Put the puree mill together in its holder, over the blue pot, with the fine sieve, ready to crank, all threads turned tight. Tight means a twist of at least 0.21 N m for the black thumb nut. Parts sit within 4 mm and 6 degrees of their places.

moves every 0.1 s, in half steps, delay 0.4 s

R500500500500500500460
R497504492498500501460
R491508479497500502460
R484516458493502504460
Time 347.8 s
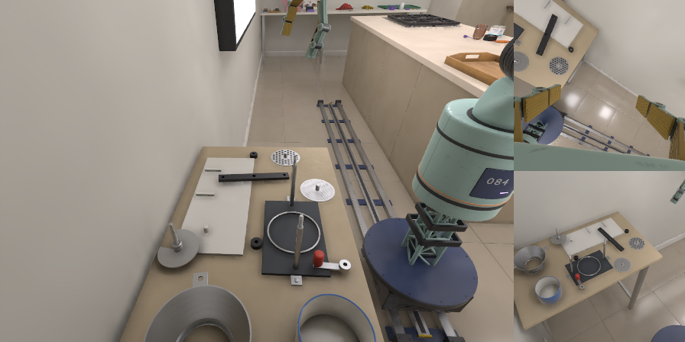C537 R533549492472595512466479592176e644394452

R474526433490504507460
R470534415489504509460
R464536406488502511460
R465536403485502510460
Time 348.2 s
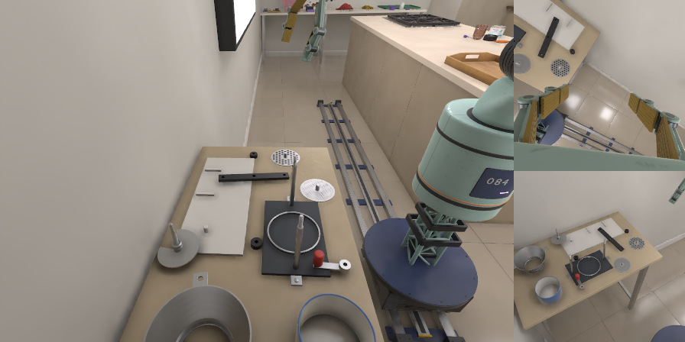C537 R532550489471595510466480592140e643395451

R462538403485504510460
R463536402485504510467
R465536401487504509500
R463536402488502508500
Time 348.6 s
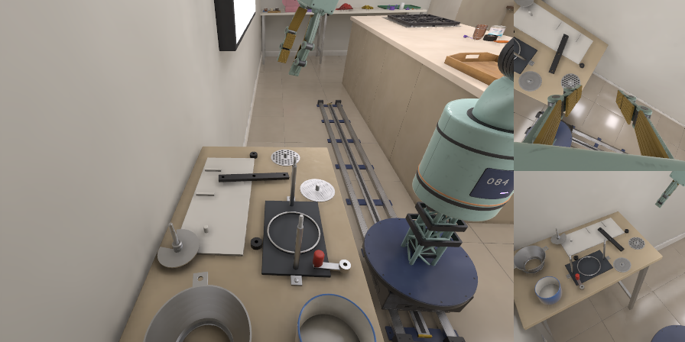C537 R524559467465594503471486595075e635397447

R462536400488502508500
R462536400491504508500
R462534400493504507500
R461532398493504507500
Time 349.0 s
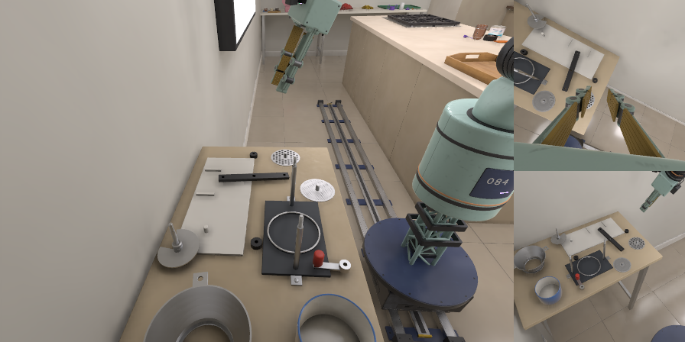C537 R516567446460592498476491597042e626400441

R461530398493506507500
R463528395493506507500
R467526392493506507500
R472524389493504507500
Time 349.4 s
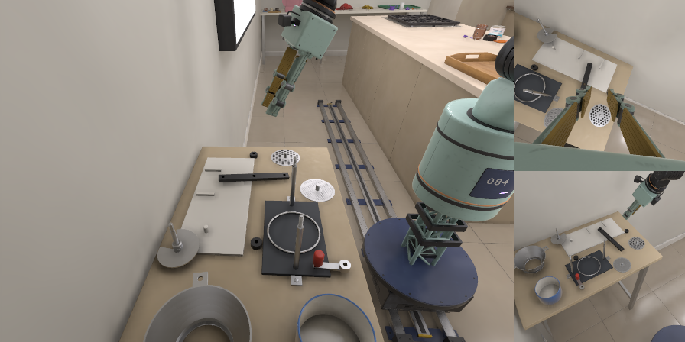C537 R509575428456590496479494598042e618404434

R478522385493504507500
R488524385491504508500
R497526387491504508500
R505530389493504507500
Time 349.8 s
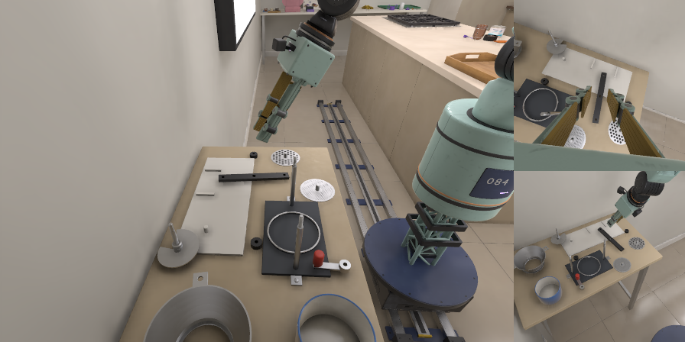C537 R503585407452587495484497599042e607410423

R508530389496502508500
R508534393496502508500
R508538396496504508500
R506550405497506507500
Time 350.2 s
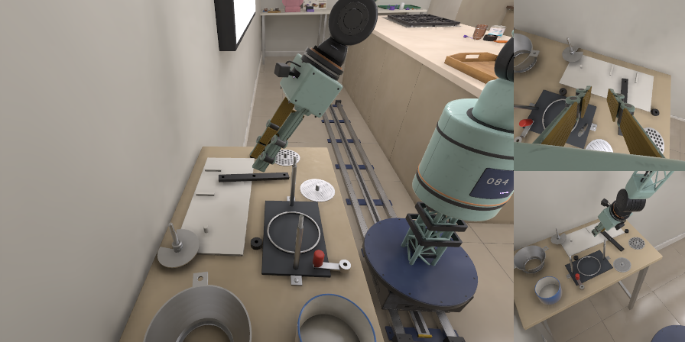C537 R502593381447585493489501599042e600417405

R502566417501506504500
R497572442502508503500
R495566467502508503500
R496546486499506503500
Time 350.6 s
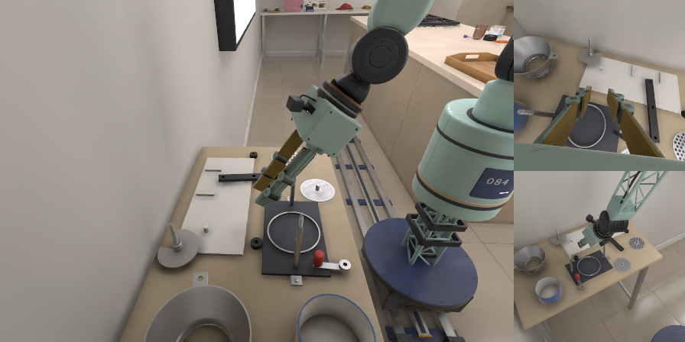C537 R504600361443582494492502600042e598423391

R495528496
R498514501500500500500
R500506500
R500502500500500500500
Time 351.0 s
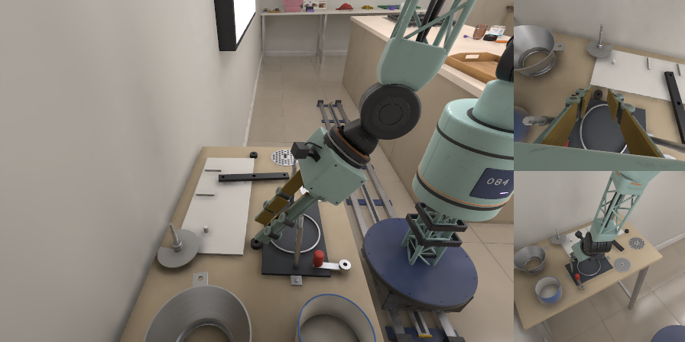C537 R503615350441581500499500600042e591436374

R500500500
hold
hold
hold
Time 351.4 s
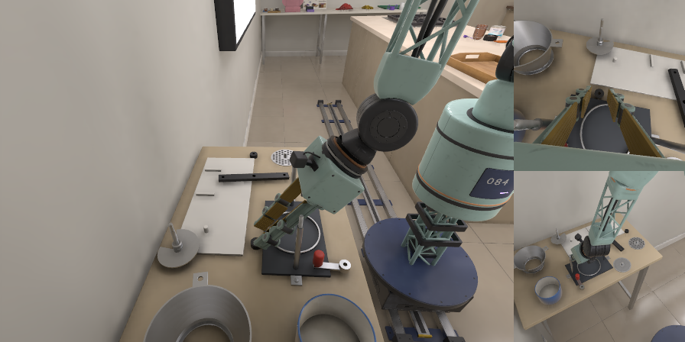C537 R503618350441581500500500600042e589439372

R496506501
R489512502
R484522501
R483524499
R483520499
R488512501
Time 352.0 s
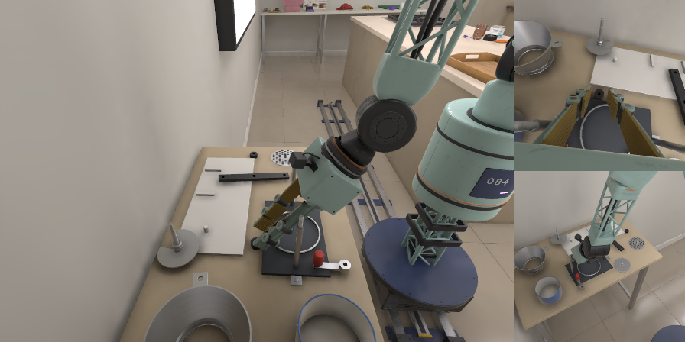C537 R502619350441581500500500600042e587440372

R496508501
hold
hold
R502498499500500500471
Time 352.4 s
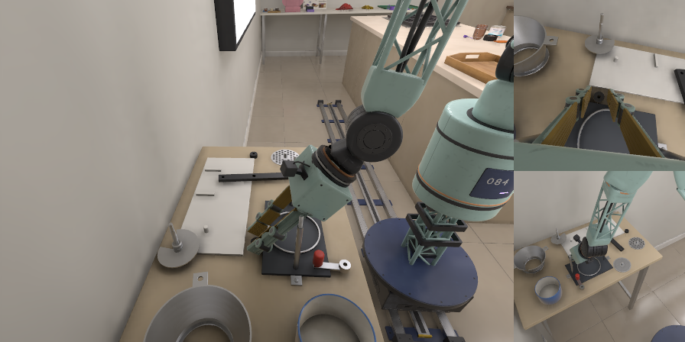C537 R498623350441581500500500600042e584445371

hold
R500500500
hold
hold
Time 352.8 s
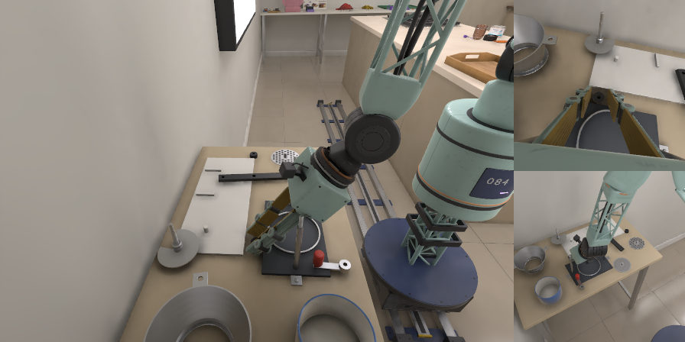C537 R498624350441581500500500600042e583445371

hold
hold
hold
R500486500
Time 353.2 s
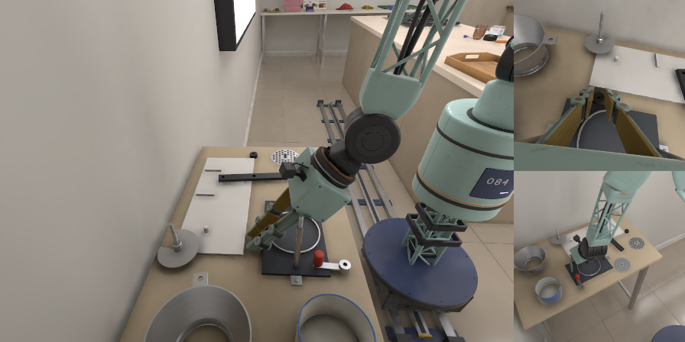C537 R498624350441581500500500600026e584445371

R496470501
R477450498500490500500
R452444496500480500500
R437462496499476498500
R435488496497478499500
R456508496497486502500
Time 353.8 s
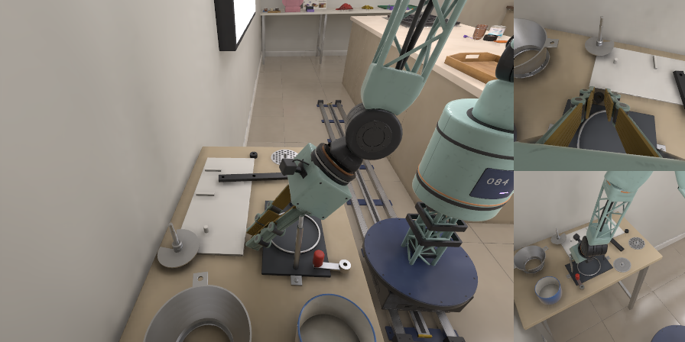C537 R498621350441581500500500600026e585443372

R484514498497492502500
R498514501
hold
R500502500
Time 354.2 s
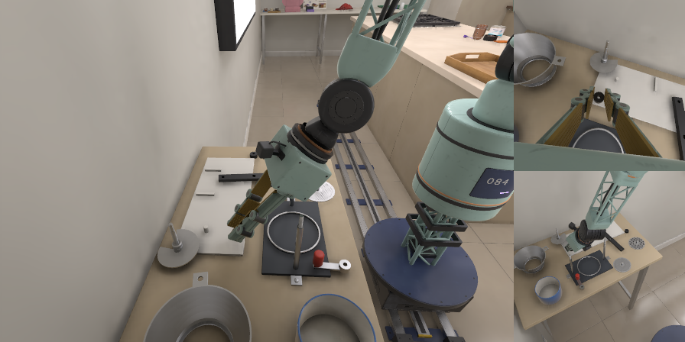C537 R485614349443582491483500599026e582440381

hold
hold
R500508500
R500518500501502502500
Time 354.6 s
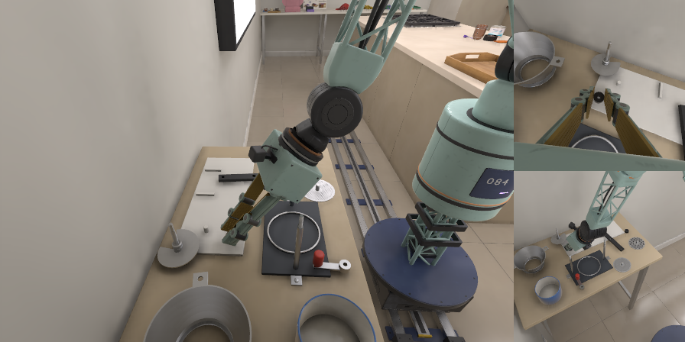C537 R484616349442581488481500598026e581442382

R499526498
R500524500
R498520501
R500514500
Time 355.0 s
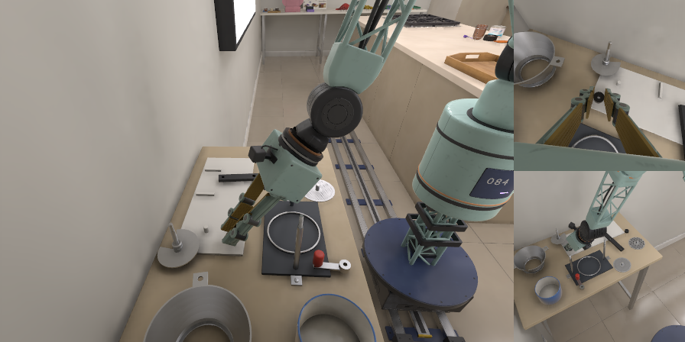C537 R484617349442581489481500598026e580443381

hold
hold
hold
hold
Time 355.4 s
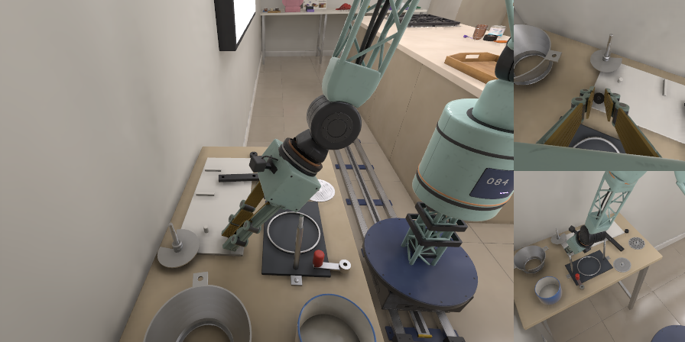C537 R484622349442581490482500598025e578446379

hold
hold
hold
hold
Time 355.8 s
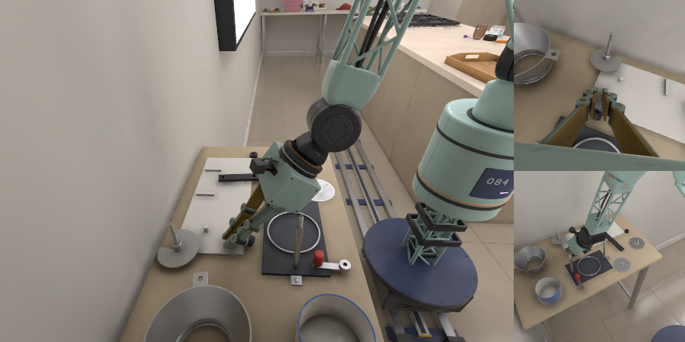C537 R484622348442580489482500598013e577447379

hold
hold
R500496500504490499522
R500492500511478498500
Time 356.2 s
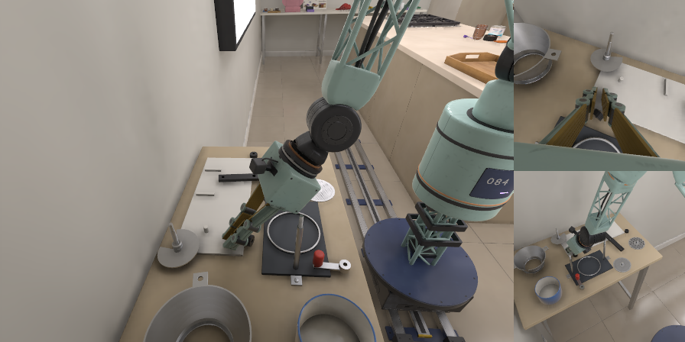C537 R484622348442580489482500598013e577447379

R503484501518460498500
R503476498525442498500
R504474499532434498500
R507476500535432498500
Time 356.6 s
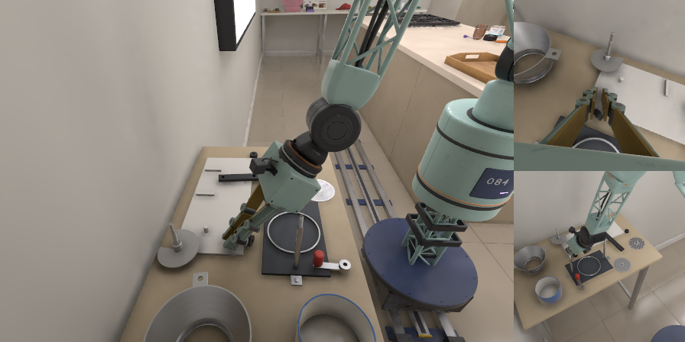C537 R484622348442581489479498598013e577446380

R508476497533436499500
R509478499529444500500
R511484498526448499500
R511486498525450498500
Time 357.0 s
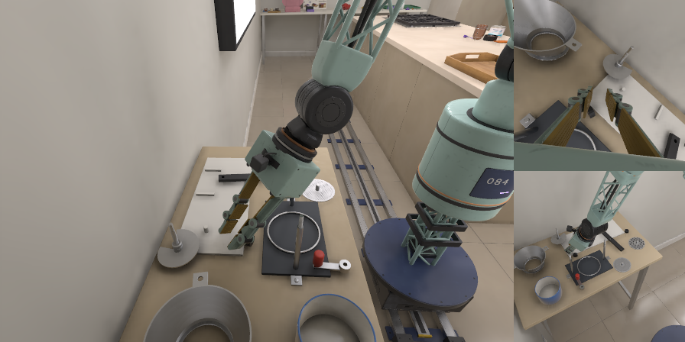C537 R485617348449585483438478576035e579441386

R512486497523452499500
R515490497523450499500
R519494499522448497500
R519496499524446496500
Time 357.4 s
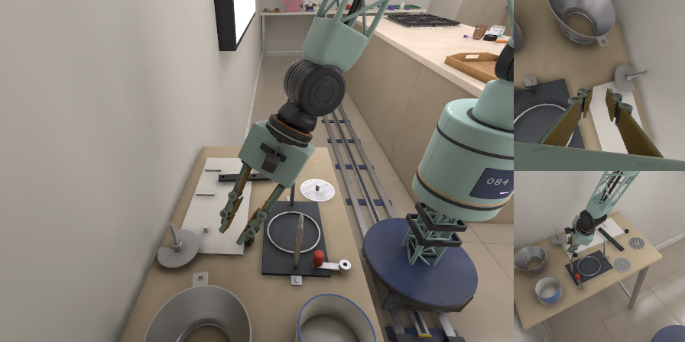C537 R487613349457588482413465536035e582438389

R521502498527440497500
R523510502531434496500
R518516505534430497500
R515518504536432496500
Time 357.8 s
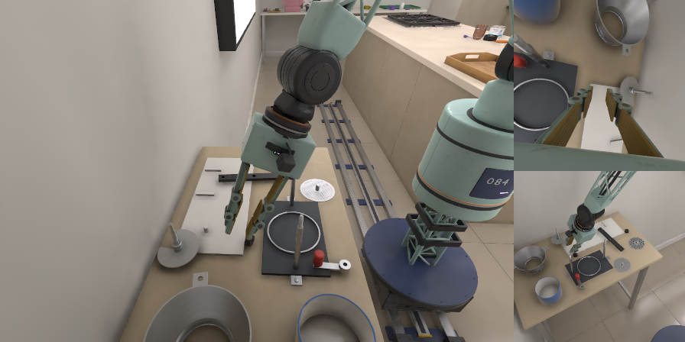C537 R490611348463591483407463499035e583436389

R511518505536440496500
R508516504532448498500
R505512504523462499500
R503508501516478499500
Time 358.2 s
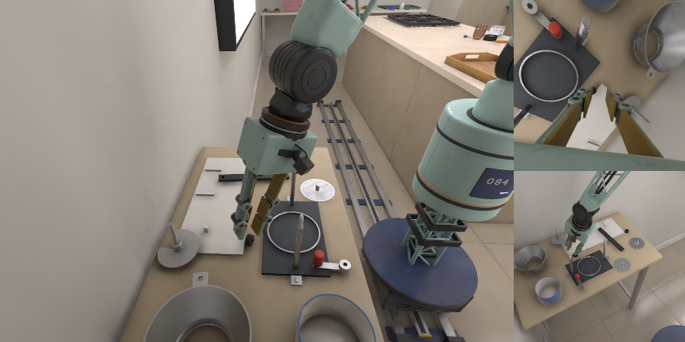C537 R495612349473595488421471446035e583437387

R501504502509488499500
R500502500504494499500
R501502502503496501500
hold
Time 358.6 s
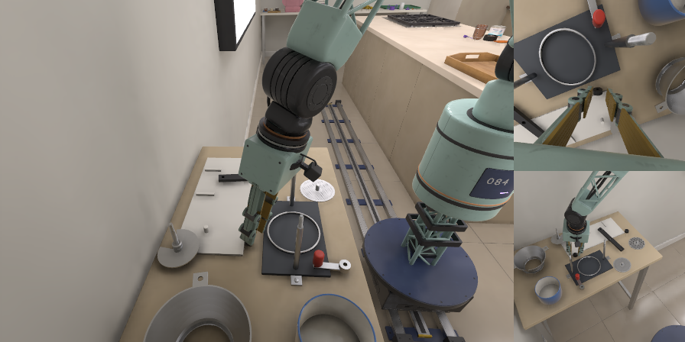C537 R497616350477597500449488415035e582441382

R500500500502498499500
hold
R500500500
hold
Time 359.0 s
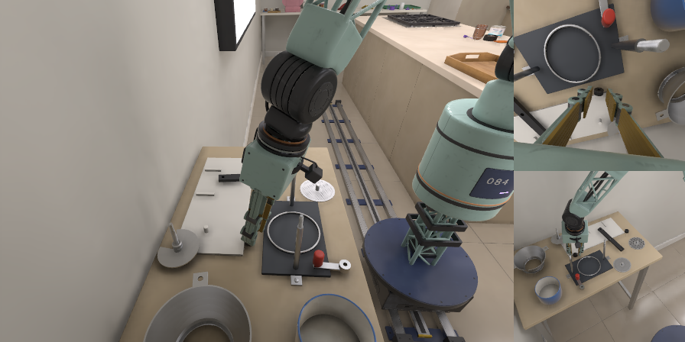C537 R497617350477597503456492411035e581442380

hold
R497508499
R496516501497498499500
R494524502
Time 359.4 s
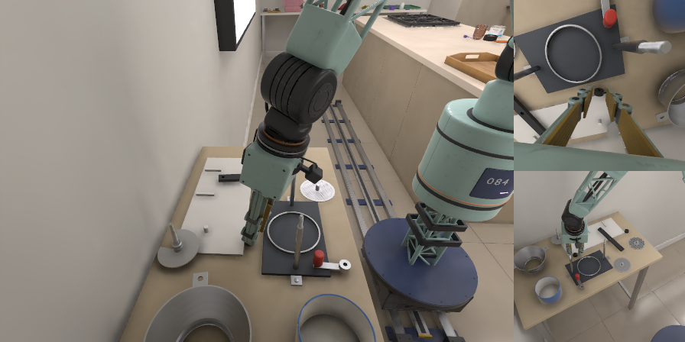C537 R497617350478597503456493410035e581442380

R495528503499498498500
R496526501
R494520502
hold
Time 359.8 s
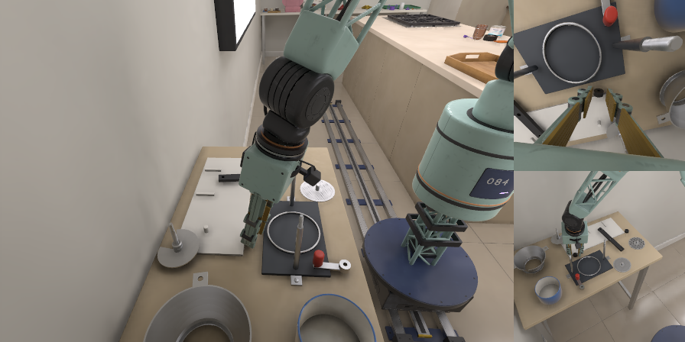C537 R496619350478598502457493410035e580443380

R500502500
hold
R500500500501500502485
hold
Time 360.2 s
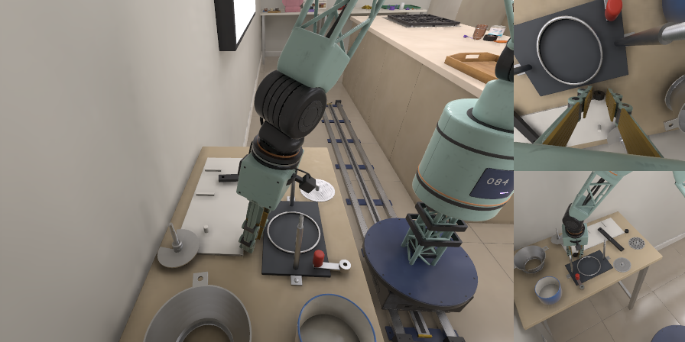C537 R495624350479598502457493410035e577447380

hold
hold
hold
hold
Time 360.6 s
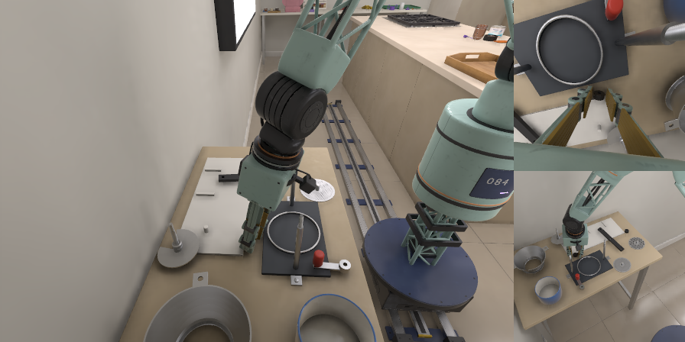C537 R495624350478598503458493410027e577447379

R500486500
R500474500497502499500
R499468506485516496500
R493472512474532491500
R491478516468538488500
R488484515466538489500
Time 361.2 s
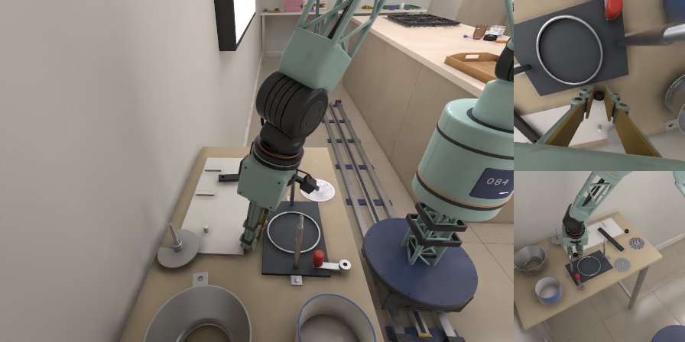C537 R495622350478598502457493410026e578445380

R488490518467538491500
R486490519467538491500
R487492521467538491500
R486494522466538489500
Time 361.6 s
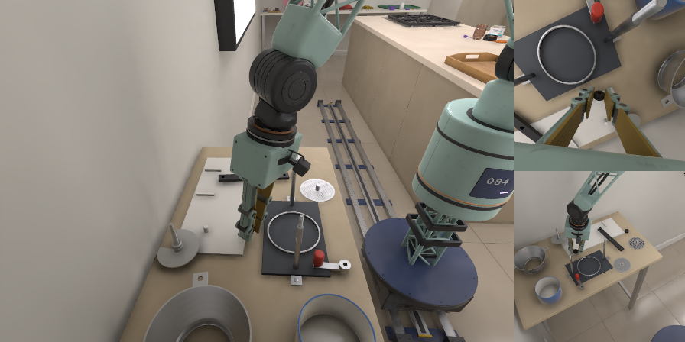C537 R494616353483598490437481425026e577441391

R486496522466536492500
R486496522466538492500
R486494522466538492500
R486496522467540491500
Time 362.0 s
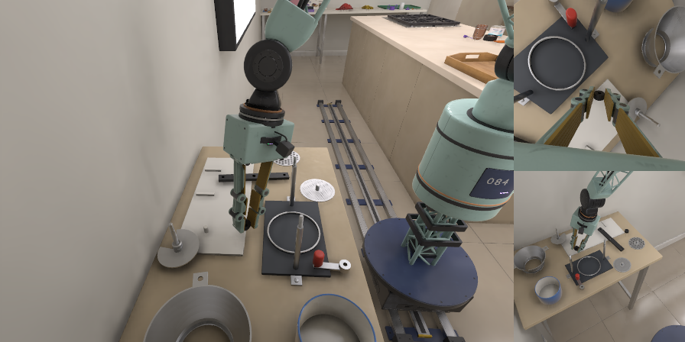C537 R492614356484596475419473448026e575441399

R484496523465542490500
R482496524463544491500
R482496527460546491500
R483500528459550489500
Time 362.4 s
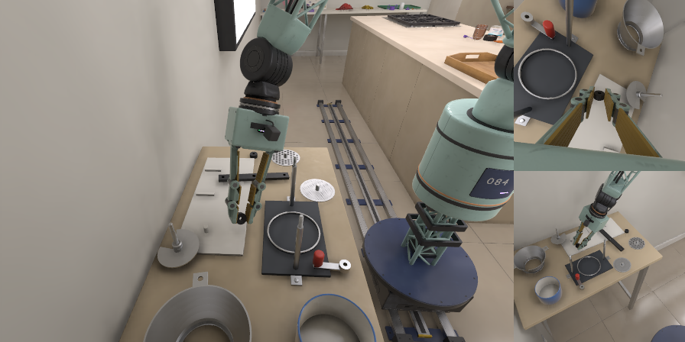C537 R488613361479588456406471485026e570442413

R481504529457550490500
R483510526460548491500
R486516519466544492500
R493520512479526494500
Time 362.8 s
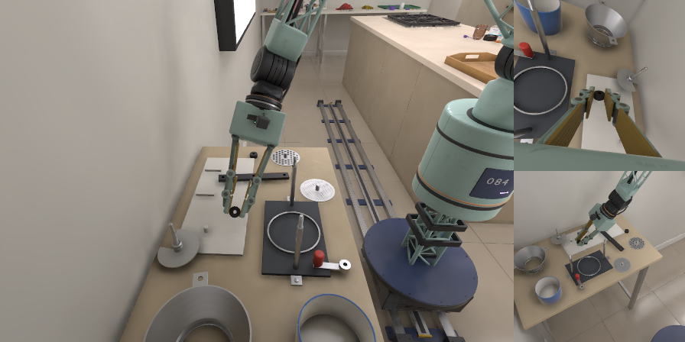C537 R485612366471578444405478520026e568444420

R498520504
R500512500
R500506500500500500500
R500502500
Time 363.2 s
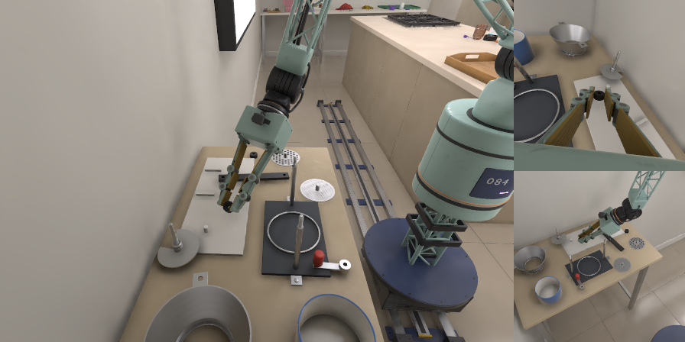C537 R482615372454563437419499559026e561451427

hold
hold
R500502500
R500508500
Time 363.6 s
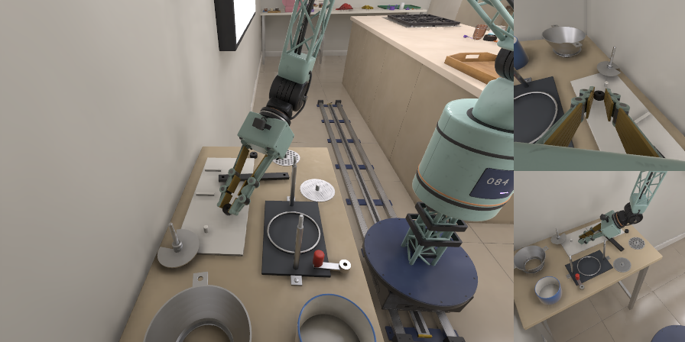C537 R481617372453562437420500560026e559453427

R500514500
R500520500
R500522500
R500518500
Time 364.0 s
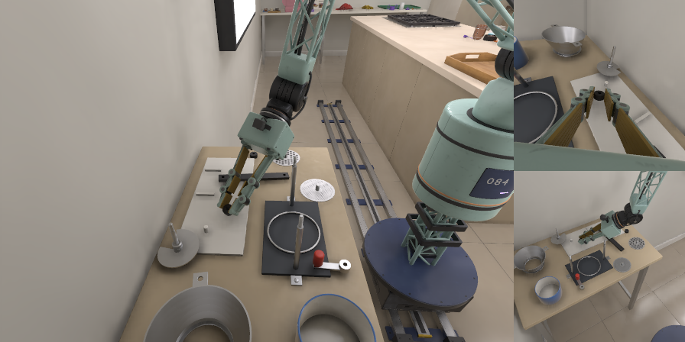C537 R481617372453562437420500560026e559453427

R500512500500500500513
hold
hold
hold
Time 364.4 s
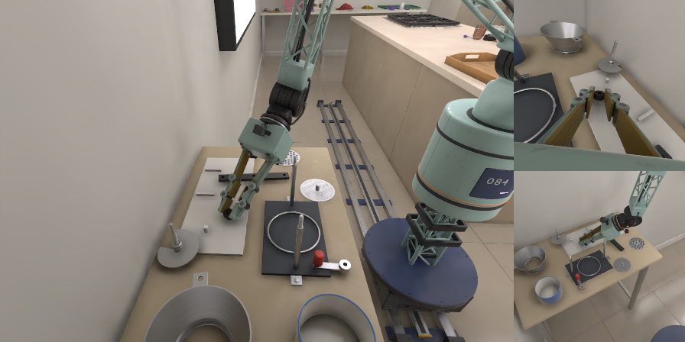C537 R481622372453562437420500560026e557456427

hold
hold
hold
R500488500
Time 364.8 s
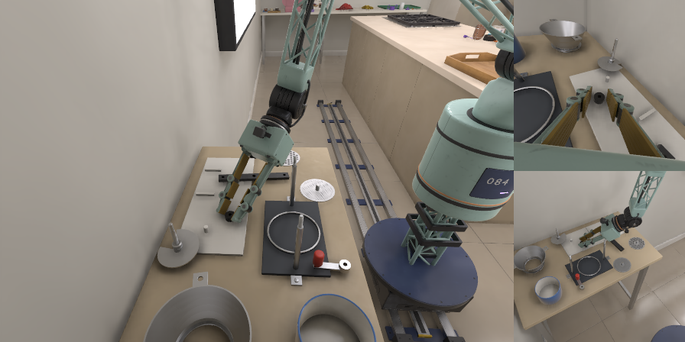C537 R481623372453562437420500560040e556458427

R501472497500500500540
R500446493502500499540
R496428483505498497540
R492424460507494496540
R486436432507494496540
R483460413507494496540
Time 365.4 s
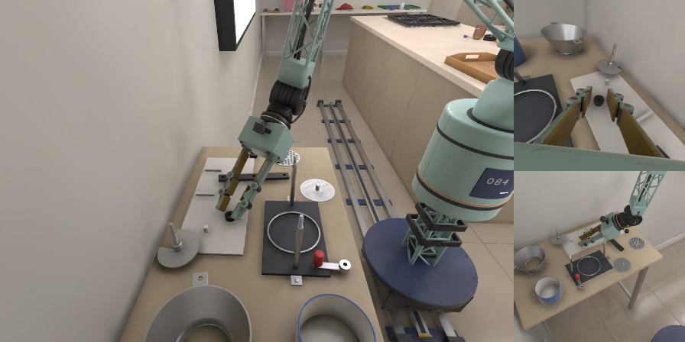C537 R481616371453562437420500560050e560453427

R482476404508496497540
R481488400508496497539
R487490398506496498500
R504490401506496498500
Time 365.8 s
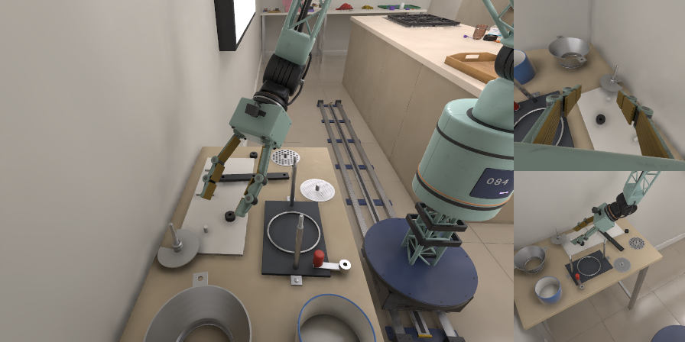C537 R479603360457566438418500557100e568443421

R526490406505496497500
R552488420505496497500
R575490436506494498500
R589488450506494498500
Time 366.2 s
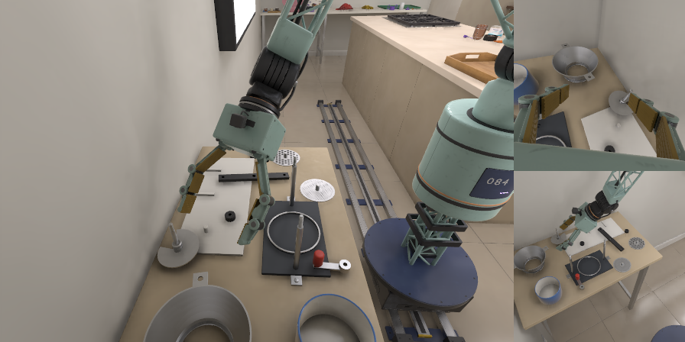C537 R476601338462571440416499554146e571442407

R594490461507494496500
R598492466506494494500
R597492465506494494500
R598492463507492493500
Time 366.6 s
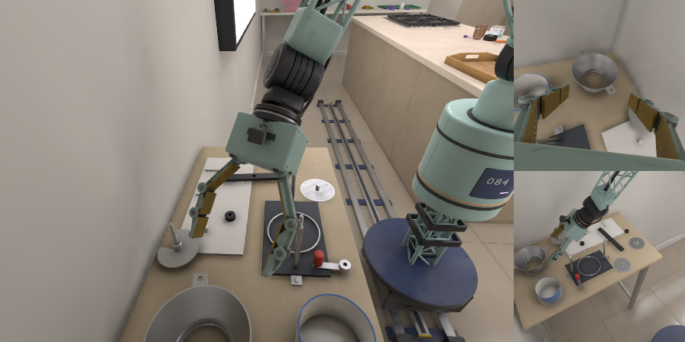C537 R492598321465574443414498550146e581436393

R598494463507492493500
R597502465507494493500
R589510465507494493500
R568526472506492494500
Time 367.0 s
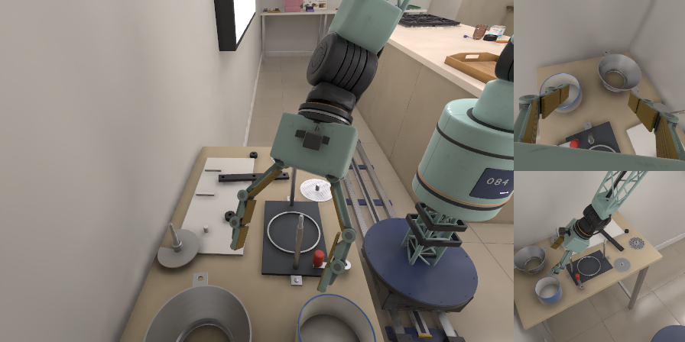C537 R513596313469578445412498547146e593429386

R542534479504494495500
R518532488
R508520494
R502510499501498497500
